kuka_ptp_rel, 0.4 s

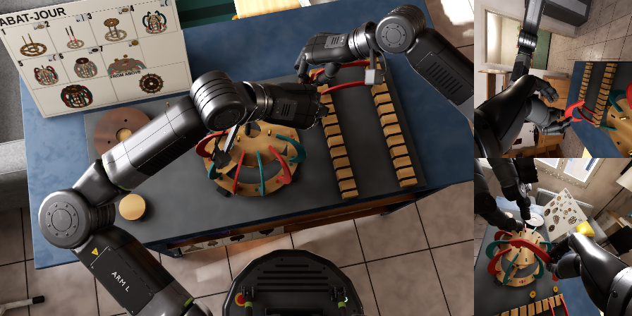R joints 98 15 -89 61 124 -63 -26, 544 43 293, -20 14 -97, 34 94 7, 0, tips 15 39 124, 24 54 125, 6 54 125, -11 43 56, -22 42 51. L joints 94 49 -71 107 113 -57 -63, 459 75 372, 52 -29 -80, 34 93 -11, 20, tips 15 -29 124, 24 -64 126, 7 -64 125, -10 -40 66, -21 -39 59. Torso joints 323. Base. Camera 138 191 1165, 27 1 -96, 0 -100 -1

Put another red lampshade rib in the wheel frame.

R: PTP_REL {A1 -0.29, A2 -1.19, A3 1.07, A4 -1.96, A5 1.13, A6 -2.02, A7 -1.72}
R: GRIP(0.3)
L: PTP_REL {A1 -1.16, A2 -0.40, A3 -0.28, A4 -0.63, A5 -0.63, A6 0.63, A7 -0.99}
